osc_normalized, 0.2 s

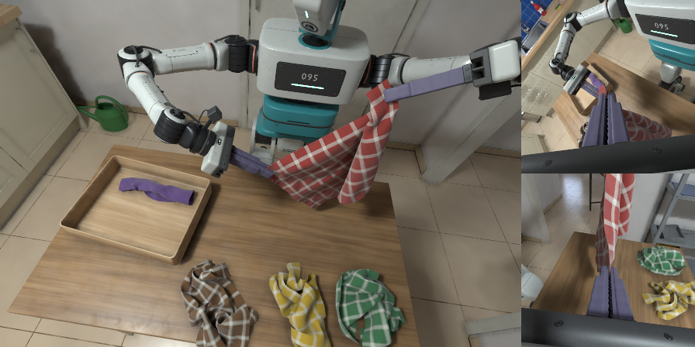R 454 -83 252, -5 86 -50, 100 5 -2, 2. L 427 129 506, -22 -74 -63, -71 57 -42, 2. Base. Camera 869 -77 800, -59 -3 -80, -14 99 6

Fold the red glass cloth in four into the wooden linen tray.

[0.036, -0.118, 0.082, -0.164, -0.012, -0.014, 0.99, 0.065, 0.053, -0.091, 0.033, 0.081, 0.134, 1.00, 0.000, 0.000, 0.000]
